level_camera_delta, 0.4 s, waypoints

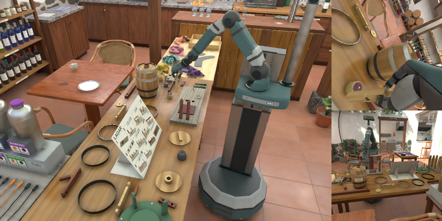R 87 841 1646, 6 94 33, -98 0 18, 6, tips 15 32 124, 15 62 125, 6 45 62. Base. Camera 1049, 0 57 82, 100 0 0

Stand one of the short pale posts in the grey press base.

R614518452500507501494t501518494i503483494m500500500 B500500500
